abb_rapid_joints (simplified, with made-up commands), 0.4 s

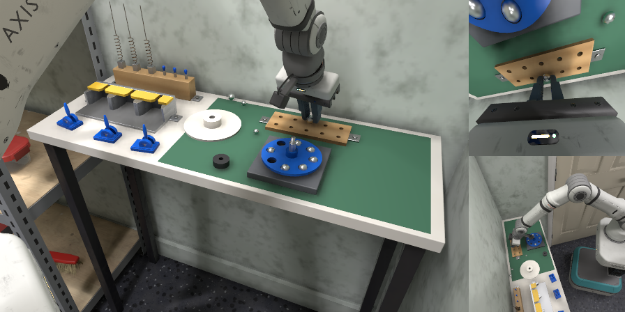R joints -17 51 86 -1 18 1, 736 203 786, 39 12 -91, -28 96 0, 14. Torso joints 443. Camera 189 -224 1192, 49 63 -60, 78 -63 -2
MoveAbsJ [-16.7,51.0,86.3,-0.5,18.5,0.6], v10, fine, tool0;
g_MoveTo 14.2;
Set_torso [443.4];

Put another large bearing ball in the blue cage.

MoveAbsJ [-16.8,42.0,99.4,0.6,16.2,-0.7], v200, fine, tool0;
g_MoveTo 0.2;
